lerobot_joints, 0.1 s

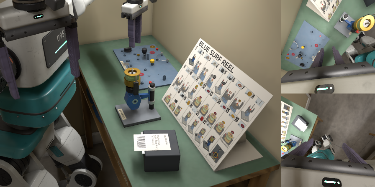R joints 163 62 -109 116 142 -115 100, 243 -278 405, 0 0 -100, -63 -78 0, 128. L joints 103 82 -76 130 109 -108 36, 302 334 227, 0 -1 -100, -27 -96 1, 37. Torso joints 321. Base. Camera 552 -786 757, -16 81 -56, 98 20 1
{"right_j1.pos": 162.7, "right_j2.pos": 61.6, "right_j3.pos": -108.6, "right_j4.pos": 116.1, "right_j5.pos": 142.5, "right_j6.pos": -115.3, "right_j7.pos": 100.4, "right_grip.pos": 100, "left_j1.pos": 102.5, "left_j2.pos": 81.8, "left_j3.pos": -76.2, "left_j4.pos": 129.9, "left_j5.pos": 109.1, "left_j6.pos": -108.2, "left_j7.pos": 35.7, "left_grip.pos": 29, "t1.pos": 321.1, "forward.pos": 0.0, "left.pos": 0.0, "turn_left.pos": 0.0}

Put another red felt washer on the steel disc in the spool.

{"right_j1.pos": 162.7, "right_j2.pos": 61.6, "right_j3.pos": -108.6, "right_j4.pos": 116.1, "right_j5.pos": 142.5, "right_j6.pos": -115.3, "right_j7.pos": 100.4, "right_grip.pos": 100, "left_j1.pos": 100.4, "left_j2.pos": 89.5, "left_j3.pos": -76.0, "left_j4.pos": 127.1, "left_j5.pos": 105.3, "left_j6.pos": -109.1, "left_j7.pos": 27.9, "left_grip.pos": 33, "t1.pos": 321.1, "forward.pos": 0.0, "left.pos": 0.0, "turn_left.pos": 0.0}
